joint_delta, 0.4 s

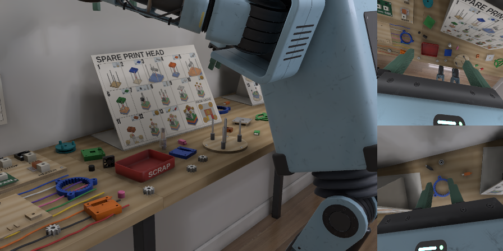R joints 117 55 -103 101 -104 66 -131, 574 -311 177, 40 1 -92, 1 -100 -1, 33. L joints 128 39 -77 88 -75 115 -125, 486 229 410, 0 0 -100, 0 -100 0, 110. Torso joints 464. Base. Camera -385 927 429, 63 -71 -30, -75 -66 0

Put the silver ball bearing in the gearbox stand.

R416431492369476418465500 B500500500
